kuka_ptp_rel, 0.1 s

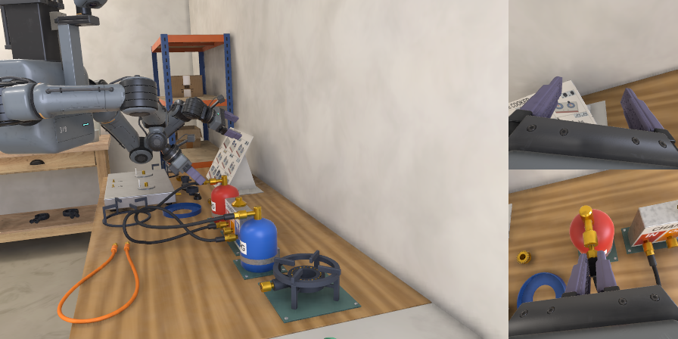R joints 92 -10 -106 99 -69 -42 -7, 436 172 992, 61 27 -74, 40 -92 0, 15. L joints 8 41 10 128 -38 -86 -143, 528 463 1142, 72 54 -44, 21 -77 -60, 94. Torso joints 457. Base. Camera 806 -1256 1344, -12 97 -21, 99 11 -3

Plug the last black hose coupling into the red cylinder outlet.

R: GRIP(0.0)
